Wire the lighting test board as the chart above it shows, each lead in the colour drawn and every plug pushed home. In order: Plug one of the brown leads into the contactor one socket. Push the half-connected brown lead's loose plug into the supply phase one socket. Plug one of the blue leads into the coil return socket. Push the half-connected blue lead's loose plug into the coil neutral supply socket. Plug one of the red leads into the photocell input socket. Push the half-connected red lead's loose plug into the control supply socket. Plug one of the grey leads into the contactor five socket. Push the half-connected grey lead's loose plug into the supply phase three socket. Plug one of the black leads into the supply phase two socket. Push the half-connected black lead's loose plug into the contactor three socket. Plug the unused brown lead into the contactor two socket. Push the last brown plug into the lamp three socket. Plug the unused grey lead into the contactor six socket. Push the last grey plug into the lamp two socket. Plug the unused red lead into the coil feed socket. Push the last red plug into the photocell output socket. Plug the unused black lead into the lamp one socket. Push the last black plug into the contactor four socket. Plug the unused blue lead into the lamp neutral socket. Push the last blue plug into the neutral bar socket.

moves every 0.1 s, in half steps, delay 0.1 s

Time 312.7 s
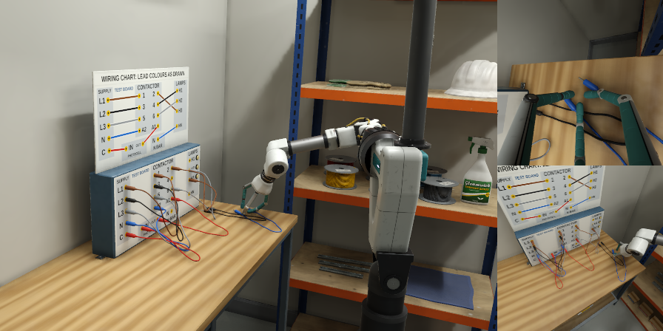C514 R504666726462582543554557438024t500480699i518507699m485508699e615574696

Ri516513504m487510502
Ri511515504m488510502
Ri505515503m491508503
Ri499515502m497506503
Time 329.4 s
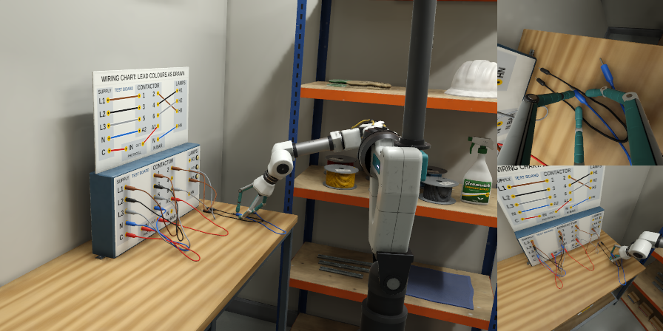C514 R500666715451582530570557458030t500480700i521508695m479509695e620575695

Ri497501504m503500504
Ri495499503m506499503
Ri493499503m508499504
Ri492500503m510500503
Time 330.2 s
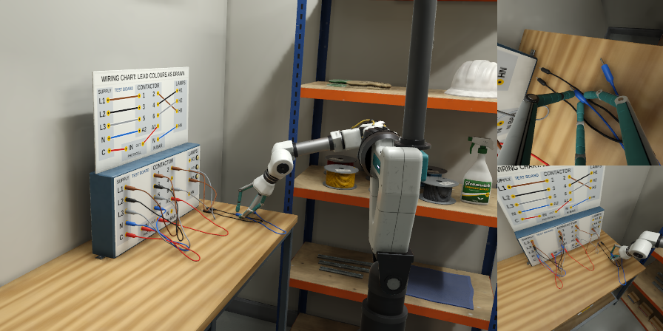C514 R500665715451582530570558458019t500480700i513508701m488508701e620575695

hold
hold
hold
hold
R501484496i505500502m496500502
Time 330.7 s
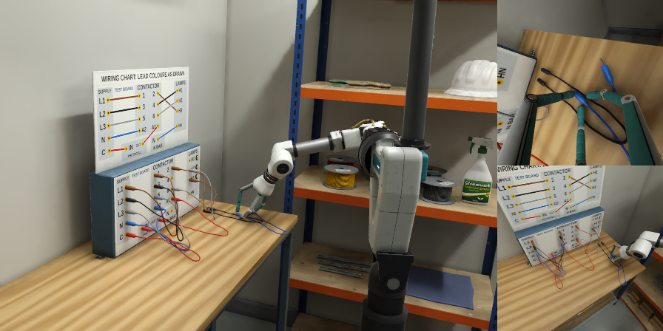C514 R500665715451582530570558458027t500480700i516512697m483512697e620575695

R501468496t500506498i498496500m502496500
R497454497t500513495i488490496m512491496
R488452498t500519493i477486491m523486491
R461458503500496500500t500493502i503502502m497502502
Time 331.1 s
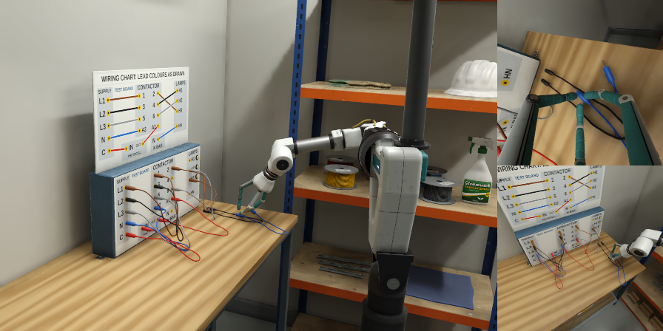C514 R500661715451582530570557458009t500490696i510506696m489506696e621575695

R429468508500494500500
R396474511500490500500i512507505
R380478509500486500500
R384484509500486500500
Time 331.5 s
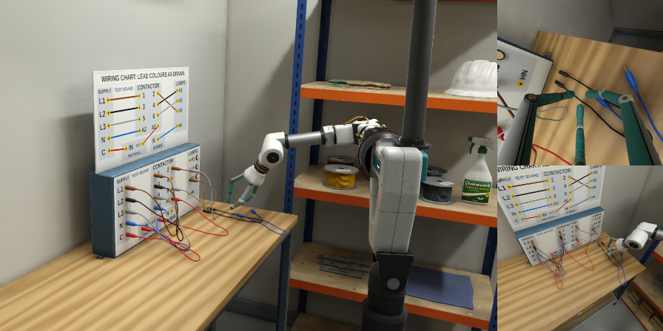C514 R488656716450582528572557460026t500480699i516510699m483510699e613573696

R405488510
R438492507501494503500
R467496503
R487498500
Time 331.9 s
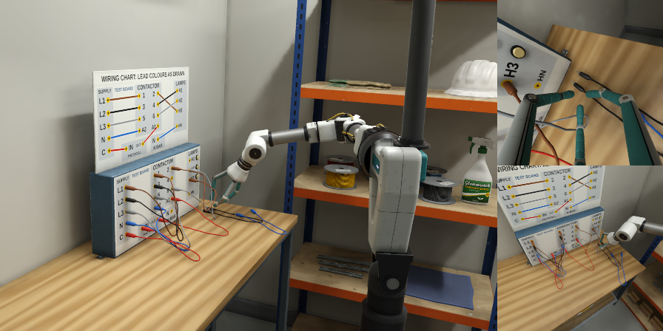C514 R473655718449582525574557465027t500480700i517510699m483510699e596570697

hold
hold
hold
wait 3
R488512510
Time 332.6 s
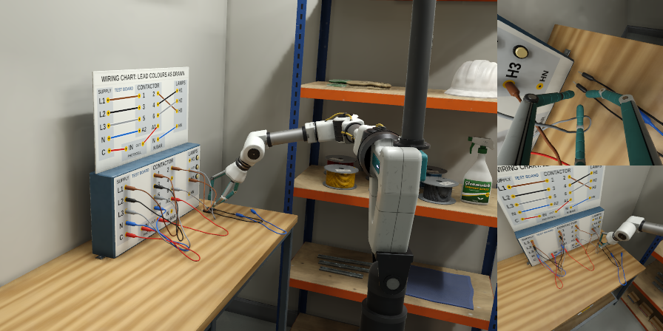C514 R472655718448582525574558465027t500480700i517510699m483510699e595570697

R473528522
R466542528
R470546525
R482544515500500500500
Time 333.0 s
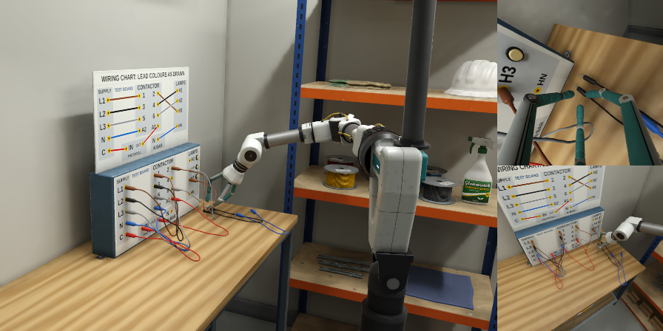C514 R468659721448582525574557465027t500480700i517510699m483510699e591570697

R492538505
R498524499
hold
Rm499501501
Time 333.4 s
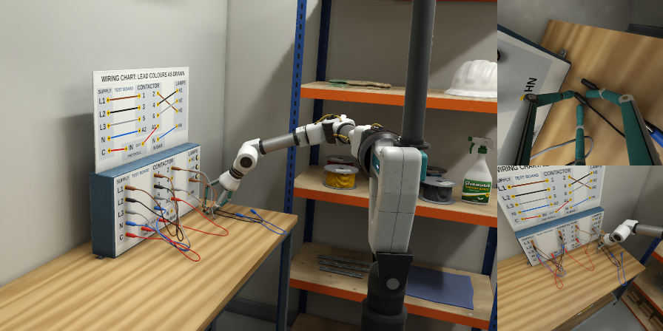C514 R465665723448582525574557465026t500480700i517509699m483509699e586571696

Rm499502501
Ri500503501
hold
Ri476488490m523488490
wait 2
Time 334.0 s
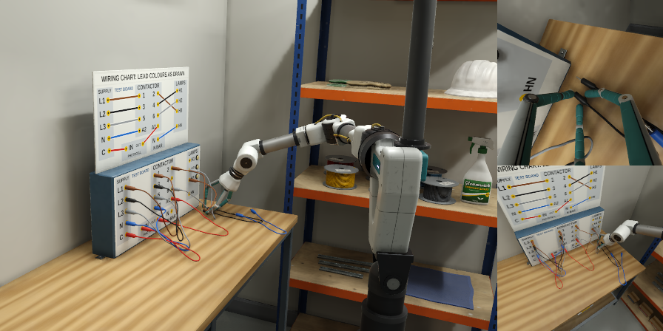C514 R466666723448582525574557465015t500480700i510503696m490503696e585572696

Ri485498495m516498495
Ri485501496m515500496
R501496496m515501496
hold
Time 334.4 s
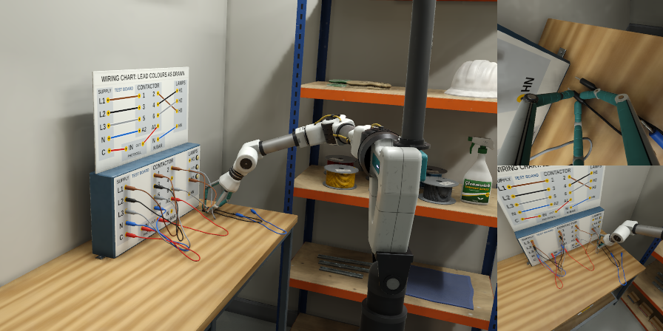C514 R466666723448582525574557465014t500479700i510501696m490501696e586572696

hold
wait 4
R504496495
hold
hold
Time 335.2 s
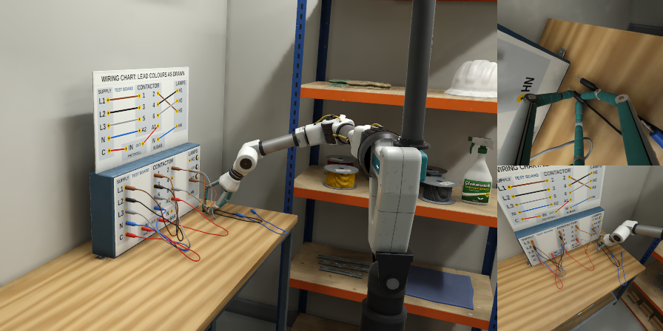C514 R466666723448582525574557465014t500480700i510502696m490503696e585572696

hold
R509464499
R515430501
R523394508500498500500
R526378512
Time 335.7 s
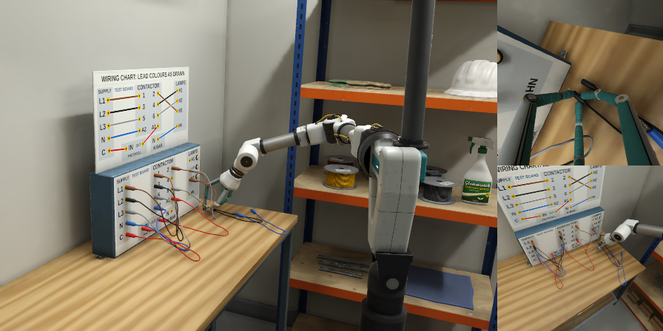C514 R466663724448582525574557465014t500480700i510503696m490503696e588571697

R519366511500496500500
R511362506500494500500
R499360491500492500500
R490362475500492500500
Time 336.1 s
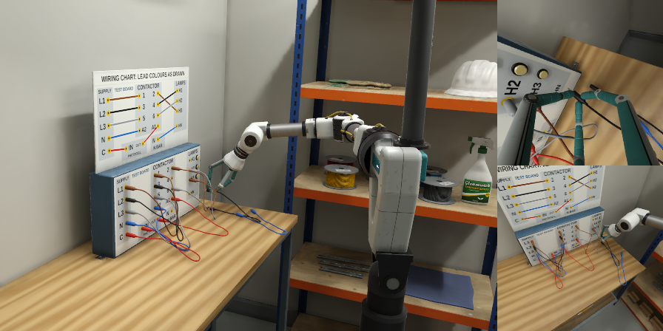C514 R469643726448582524575557466014t500480700i510503696m490503696e595569697

R480370456500492500500
R470382442501494498500
R464406446501494498500
R462432458
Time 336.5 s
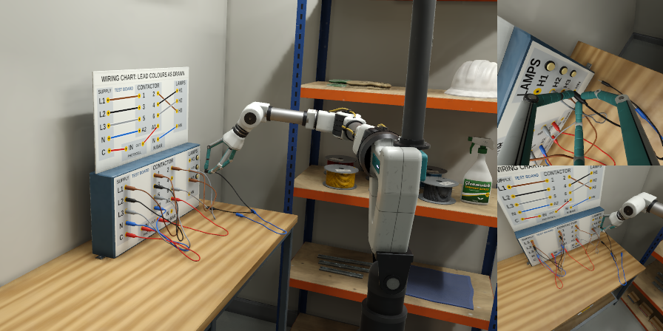C514 R466622720447582521576557470014t500480700i510503696m490503696e594567697

R468460478500498500500
R476478491
R484490498
R489494500
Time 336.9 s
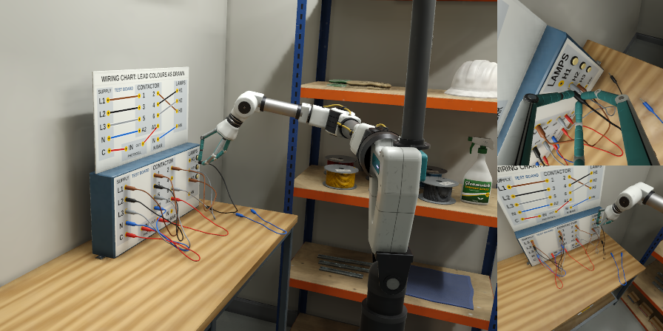C514 R460613716447582520577557471014t500480700i510503696m490503696e587564696

R494496500
hold
R501498498
hold
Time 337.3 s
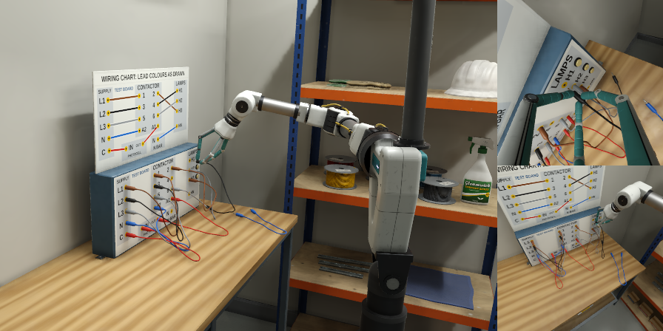C514 R459613716447582520577557471014t500480700i510503696m490503696e586564696

hold
hold
hold
hold
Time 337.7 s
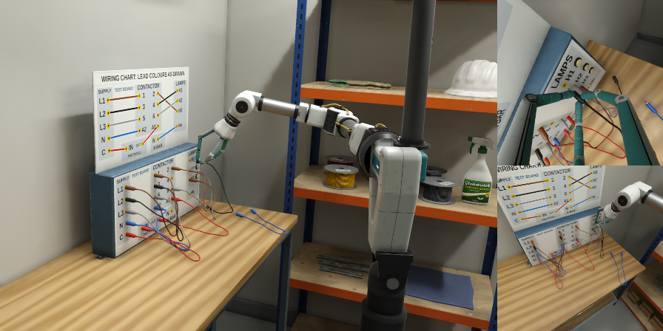C514 R459613716447582520577557471014t500480700i510503696m490503696e586564696

hold
hold
hold
hold
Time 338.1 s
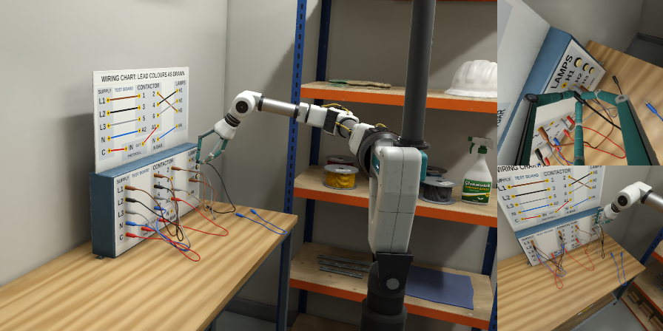C514 R459613716447582521577557471014t500480700i510503696m490503696e586564696

R494494500
R487494502
R482494504
R483496505
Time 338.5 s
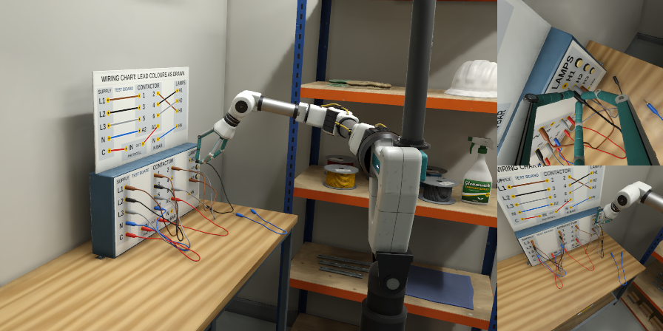C514 R457613717447582520577557471014t500480700i510503696m490503696e584564696

R485494505
R486494503
R486492503
R487492502
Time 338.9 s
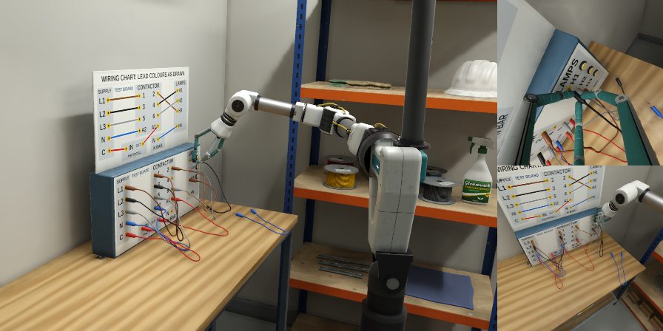C514 R455613718447582520577557471014t500480700i510503696m490503696e582563696

R489492502
hold
R492496499
hold
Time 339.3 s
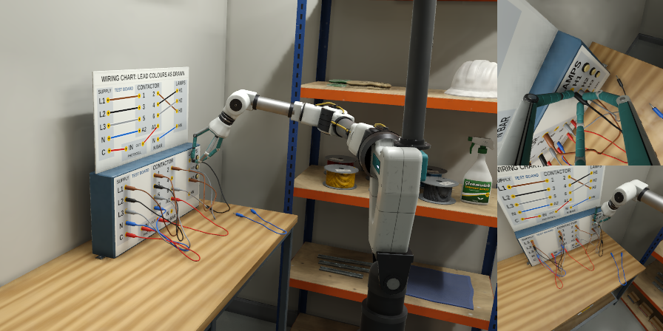C514 R454612718447582520577557471016t500480700i510506697m490507697e580563695

hold
R496496499
hold
hold
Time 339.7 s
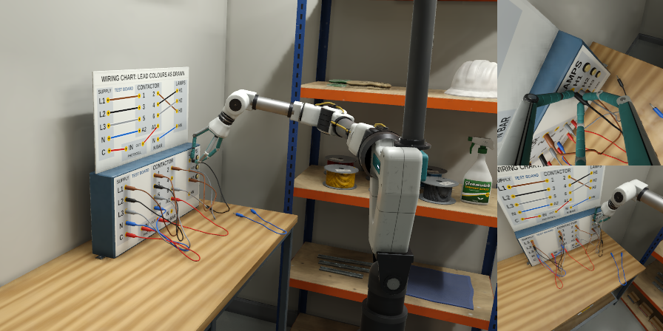C514 R453612718447582520577557471017t500480700i510507697m490507697e580563695

hold
Ri478486489m522486489
hold
Ri479489490m521489490
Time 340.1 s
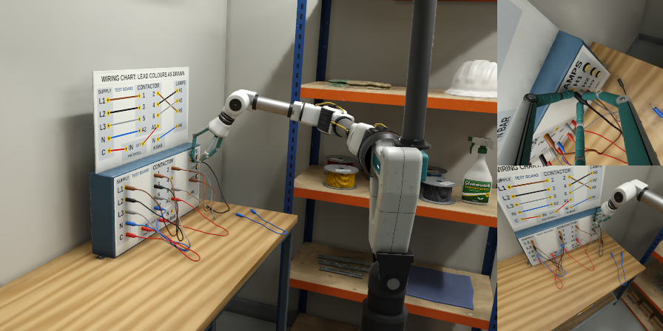C514 R453612718447582520577557471014t500480700i510503696m490503696e580563695

Ri480494492m520494492
Rm520495492
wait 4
R496496499
R494496500
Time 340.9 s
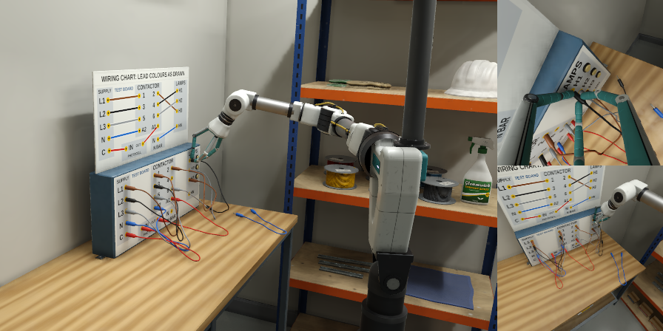C514 R453612718447582520577557471014t500480700i509502696m490502695e580563695

hold
hold
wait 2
R499498497i490496496m510497496
R501498496i500500501m501500500
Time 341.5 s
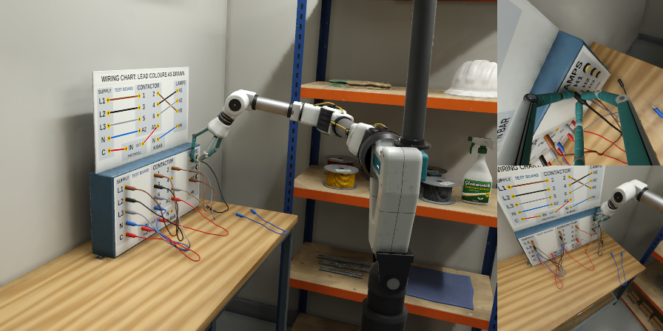C514 R453613719447582520577557471014t500480700i509503696m490503696e579563695

R506500496t500499500i501500500m499500500
R510498495t500498500i501500500m499500500
R515500493i500500499m499500500
R521500490m500501500
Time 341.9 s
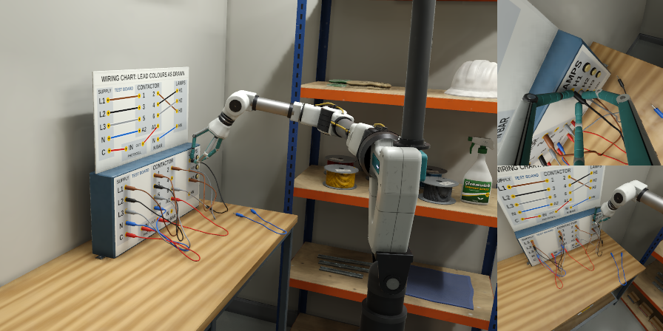C514 R454613718447582521577557471018t500478700i511503696m488503696e581563695

R521502489
R523502489
Ri502502501m499501500
Rt500501500
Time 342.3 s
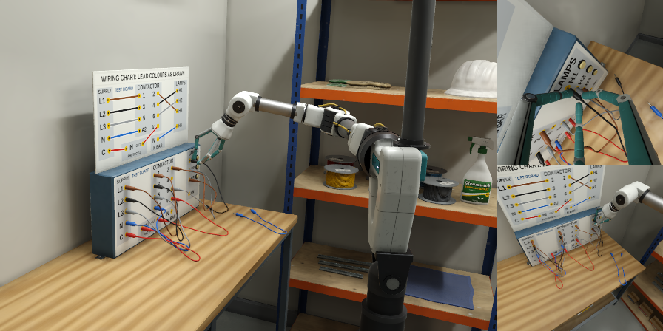C514 R456614717447582521577557471019t500477700i511504696m488504696e583564696

hold
hold
Ri487495500m513495500
hold
Ri489495499
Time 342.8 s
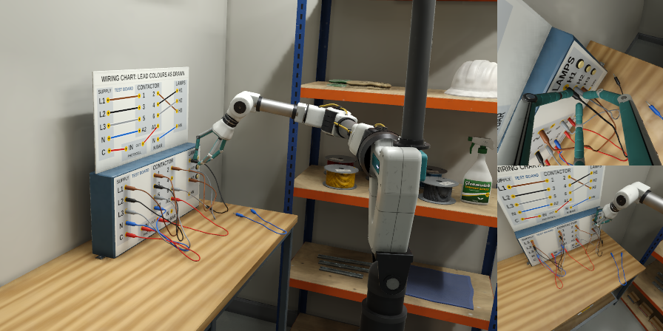C514 R457614717447582521577557471018t500477700i511505697m489504696e584564696

hold
R501498498
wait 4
R493496502
R486496503
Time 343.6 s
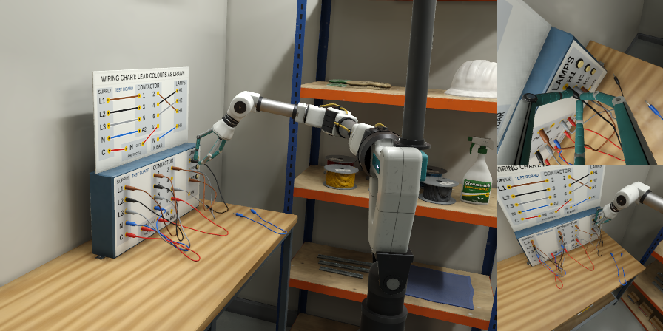C514 R457614717447582521577557471011t500477700i506503698m494502698e585564696

R478496507
R474496507
R478496507i491492496m510492496
Ri487485493m514485493
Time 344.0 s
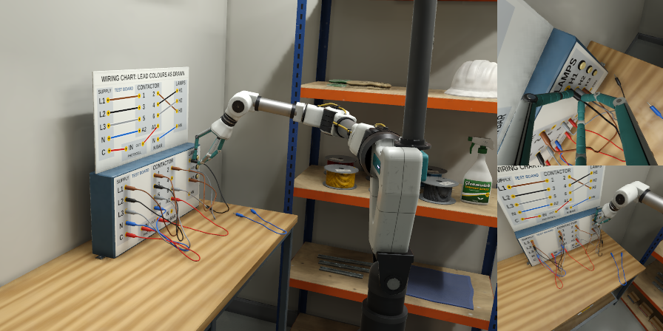C514 R456613718447582520577557471013t500478700i505507698m494507698e582564696

Ri484479490m516479491
Ri485475489m515475489
Ri486472488m514472488
Ri486473488m514473488
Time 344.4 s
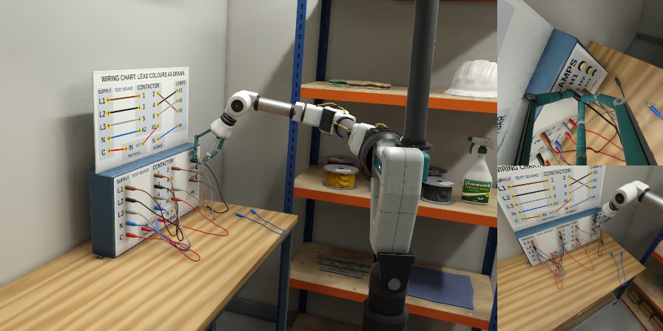C514 R455613718448583520577556471008t500476700i504501696m495501697e581564695

hold
Ri494503500m509501500
Ri491505500m514503499
Ri488506499m518503498
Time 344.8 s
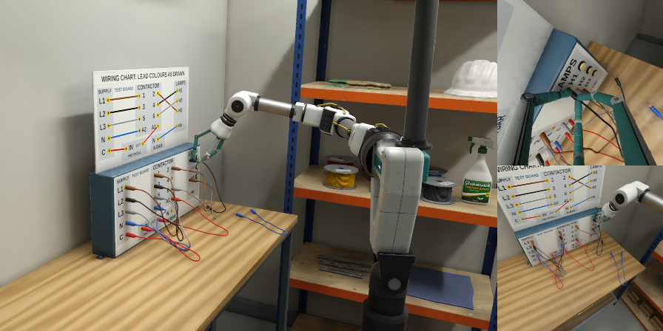C514 R455613718447582520577557471009t500476700i503502697m495503698e581564695

Ri485498496m521495494
Ri482490492m521487490
Ri480484489m520482489
hold
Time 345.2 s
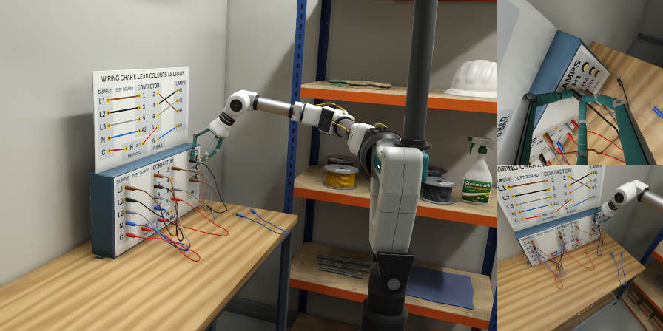C514 R454613718447582520577557471014t500478700i504508699m497509700e580563695

hold
Ri495494497m504494496
Rt500506500i512505502m488504501
R494498500t500503500i517507502m483507501
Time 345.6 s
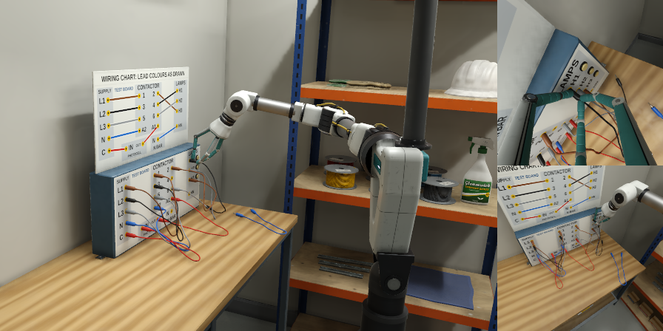C514 R455613718447583520577556471009t500478700i504504698m496505698e581564695

R499498496t500502500i519507503m482506502
R512500491i507504501m490503501
R516498491i499500500m501500500
R521496490
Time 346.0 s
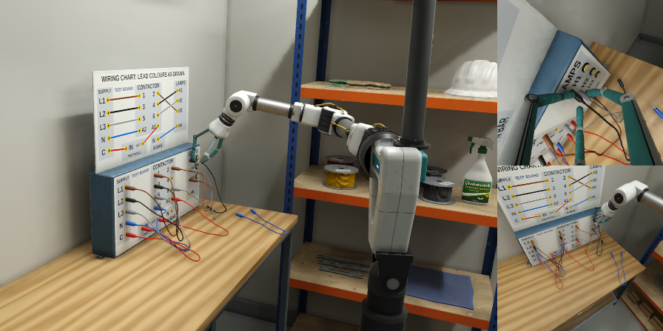C514 R454613718447582521577557471033t500480700i521512700m478512700e581564695

R524492492t500501499m504499500
R537490497m502499500
R550490508t500501499i499500500
R559506530499504502500
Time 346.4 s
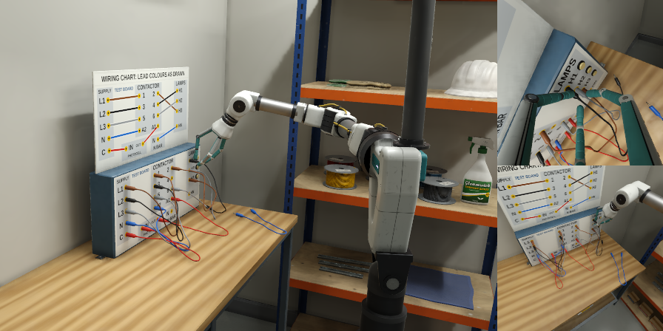C514 R457613718447582521577557471028t500481699i518510700m482510700e585564696

R564530553499510502500t500499501
R562564563500522500500t500499501
R557590559500532500500
R542612543500540500500
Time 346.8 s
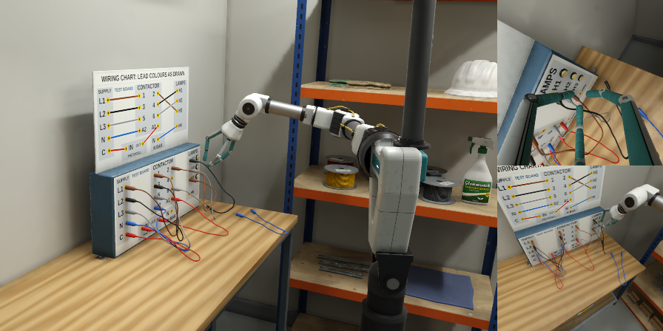C514 R467617725447582523575557467028t500480700i517510700m482510700e593567697

R528626527500544500500
R511632500500544500500
R498628476500542500500
R489612466500536500500e439504497
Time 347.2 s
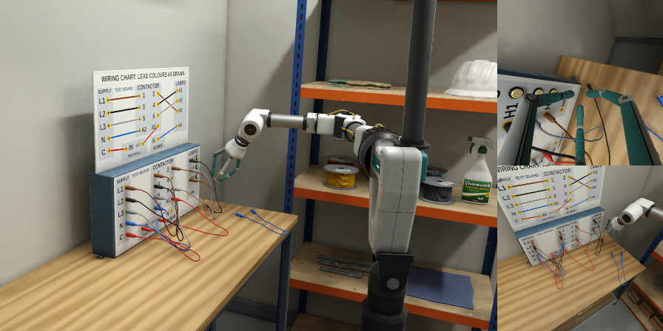C514 R472636732454582534565557450027t500480700i517510700m482510700e595569697

R486588467502530501500
R489556479
R494530487500510500500
R498512495
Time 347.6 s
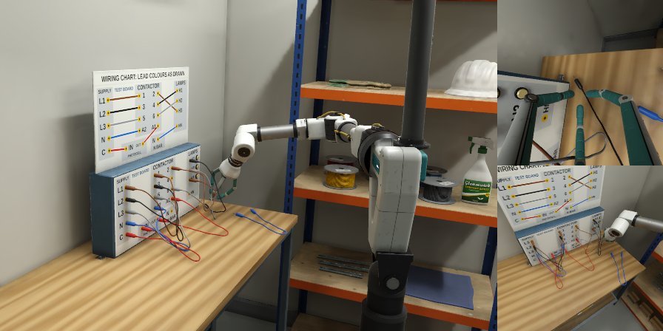C514 R471653728461582542555558440027t500480700i517510700m482510700e586570696

R501504498
hold
R501498496
hold
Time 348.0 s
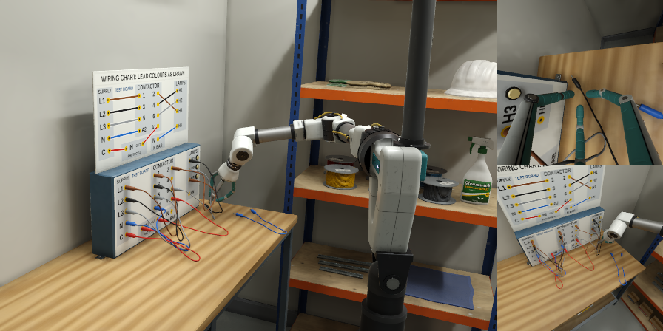C514 R470655728462582543554557439027t500480700i517510700m482510700e584570696

hold
hold
hold
hold
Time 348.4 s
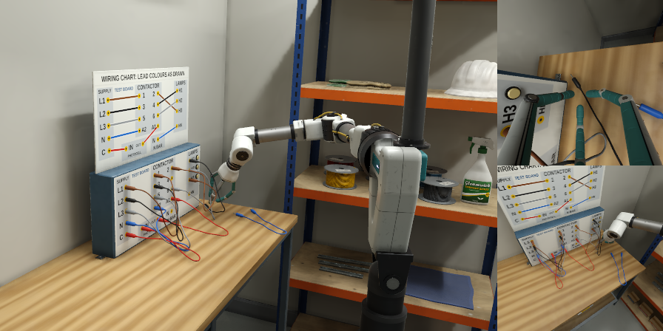C514 R470655727462582542555557439027t500480700i517510700m482510700e584570696

hold
hold
hold
R491506514500510500500
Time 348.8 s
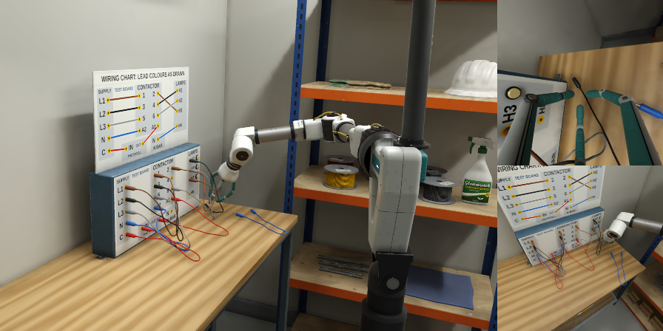C514 R470655727462582542555557439027t500480700i517510700m482510700e584570696

R478516530500520500500
R466524545501528498500
R462528550503530499500
R469530544502526501500
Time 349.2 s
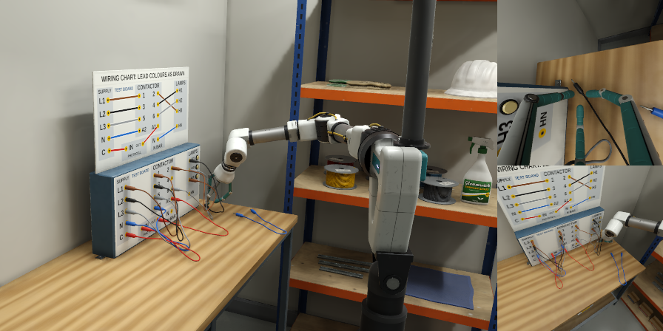C514 R467658733467582546548557433027t500480700i517510700m482510700e578570695

R479532535502520501500
R488534521
R495532509
R499522502
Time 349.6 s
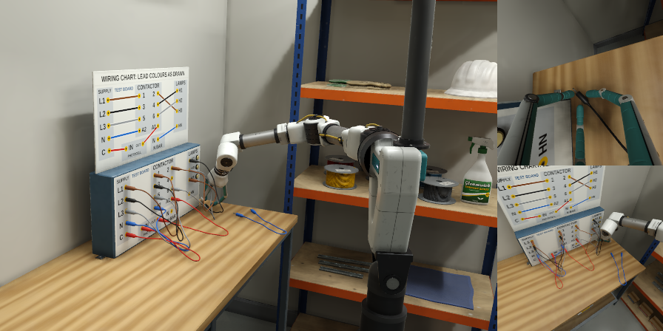C514 R463665739472582550541557429027t500480700i517510700m482510700e567573692

hold
hold
hold
Rm500503501
